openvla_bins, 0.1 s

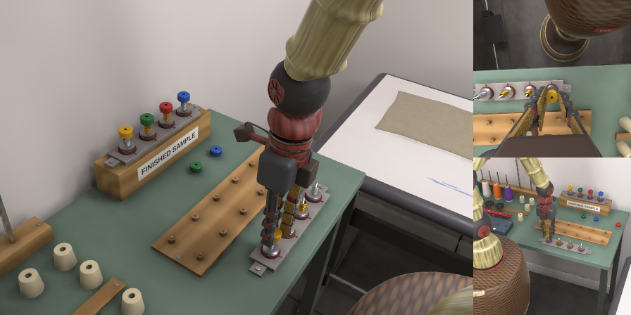R 64 124 765, -7 79 60, -55 48 -69, 26. Camera 623, 7 -79 -60

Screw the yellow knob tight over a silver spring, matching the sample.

128 128 128 127 133 132 80
